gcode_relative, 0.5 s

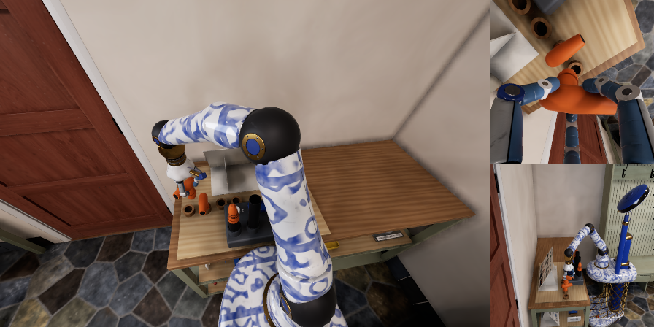R 450 284 224, 2 0 -100, -42 91 -1, 40, tips 0 -28 146, 20 13 145, -29 16 147. Base. Camera 19 138 779, 68 -11 -73, -16 -99 0

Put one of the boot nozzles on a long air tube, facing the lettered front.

G91 G1 X-9.3 Y-39.4 Z43.6 A-0.1 B0.4 C-20.3 S25.2
